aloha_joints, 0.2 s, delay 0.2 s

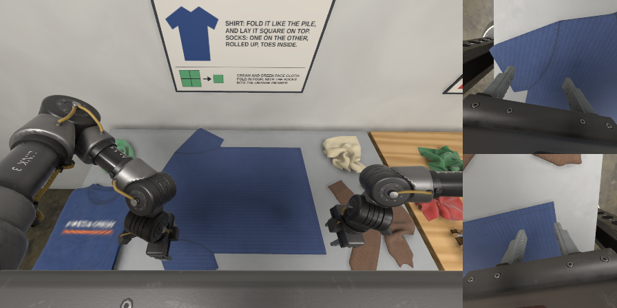R joints 65 56 -109 131 -67 -36 70, 282 -331 948, 0 0 -100, -100 0 0, 49. L joints 76 18 -129 136 -67 -40 114, 257 195 956, 0 0 -100, 100 0 0, 85. Torso joints 936. Base. Head 0 54. Camera 123 1 1622, 58 0 -81, 0 -100 0
[1.323, 0.320, -2.245, 2.372, -1.174, -0.691, 1.994, 0.77, 1.130, 0.973, -1.905, 2.283, -1.165, -0.631, 1.222, 0.45, 0.936, 0.000, 0.000, 0.000, 0.001, 0.950]

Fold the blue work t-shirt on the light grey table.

[1.090, 0.241, -2.325, 2.275, -1.181, -0.902, 2.029, 0.40, 0.955, 0.955, -1.892, 2.112, -0.967, -0.711, 1.002, 0.40, 0.936, 0.000, 0.000, 0.000, 0.002, 0.949]
